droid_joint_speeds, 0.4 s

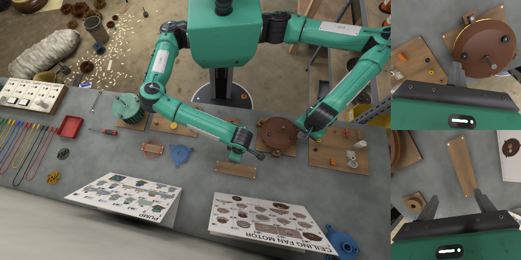R joints 101 8 -103 77 -77 81 -2, 631 46 935, 0 0 -100, 93 -36 0, 80. L joints 109 62 -112 110 -84 82 0, 541 346 923, 1 0 -100, -72 -69 -1, 0. Torso joints 562. Base. Camera 863 -38 1810, -38 -11 -92, -2 99 -12

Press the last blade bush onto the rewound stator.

[0.00, 0.00, 0.00, 0.01, 0.00, 0.00, 0.00, 0.27, -0.16, 0.16, -0.06, -0.31, -0.10, -0.13, -0.45, 0.77, 0.001, -0.001, 0.000, 0.001]
